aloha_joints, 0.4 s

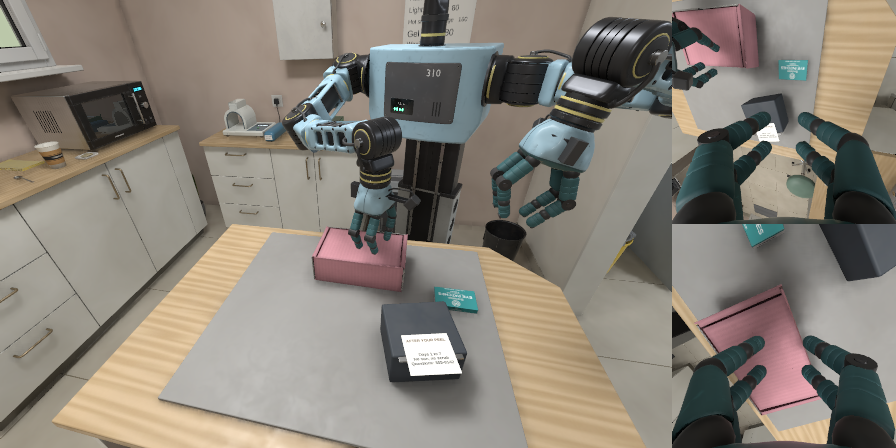R joints 69 2 -72 76 65 -101 71, 467 53 1031, 0 0 -100, 100 -4 0, 39, tips 19 -28 131, 19 28 131, -19 28 131, -19 -28 131. L joints 92 75 -77 111 101 -88 -33, 459 294 1169, 16 -23 -96, -33 90 -27, 27, tips 18 22 131, 19 -21 131, -19 -22 131, -19 22 131. Torso joints 808. Base. Camera 951 289 1420, -69 -47 -54, -54 84 -4
[1.604, 1.316, -1.338, 1.930, 1.766, -1.544, -0.575, 0.24, 0.018, 0.022, 0.131, 0.019, -0.021, 0.131, -0.019, -0.022, 0.131, -0.019, 0.022, 0.131, 1.207, 0.033, -1.251, 1.331, 1.134, -1.761, 1.235, 0.35, 0.019, -0.028, 0.131, 0.019, 0.028, 0.131, -0.019, 0.028, 0.131, -0.019, -0.028, 0.131, 0.808, 0.000, 0.000, 0.000]

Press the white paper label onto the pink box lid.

[1.267, 1.348, -1.380, 1.626, 2.108, -0.908, -1.027, 0.27, 0.018, 0.023, 0.131, 0.019, -0.023, 0.131, -0.019, -0.023, 0.131, -0.019, 0.023, 0.131, 1.207, 0.034, -1.250, 1.330, 1.134, -1.760, 1.234, 0.35, 0.019, -0.028, 0.131, 0.019, 0.027, 0.131, -0.019, 0.028, 0.131, -0.019, -0.028, 0.131, 0.808, 0.000, 0.000, 0.000]
